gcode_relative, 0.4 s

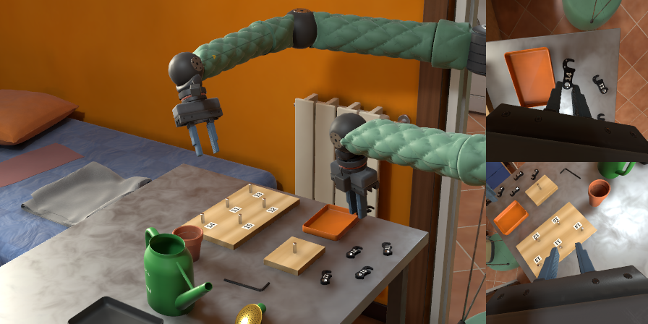R 934 -204 168, -3 57 -82, 100 5 0, 32. L 660 63 68, -16 -4 -99, -25 97 0, 20. Camera 1500 1529 961, -32 -85 -41, -93 37 -3

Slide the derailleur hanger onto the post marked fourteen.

T1 G91 G1 X0.7 Y24.1 Z-10.0
T2 G91 G1 X73.4 Y-39.5 Z19.3 A0.0 B0.3 C20.0 S0.5
